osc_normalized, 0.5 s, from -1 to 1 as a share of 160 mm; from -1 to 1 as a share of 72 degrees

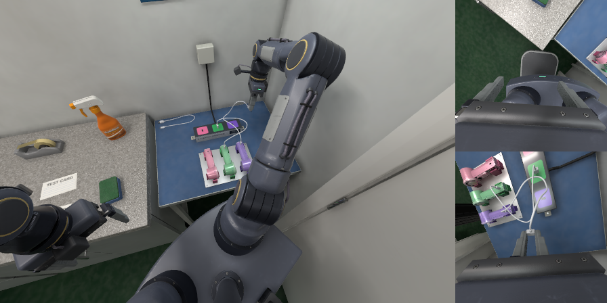R 363 -542 186, -6 24 -97, 72 -66 -21, 15. L 252 124 308, 0 0 -100, 2 -100 0, 110. Base. Head -45 58. Camera 20 -50 737, 38 -38 -85, -71 -71 0

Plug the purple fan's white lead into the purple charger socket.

[0.373, 0.188, -0.194, 0.215, -0.321, 0.099, 1.00, 0.000, 0.000, 0.000, 0.000, 0.000, 0.000, -1.00, 0.000, 0.000, 0.000, 0.000, 0.000]
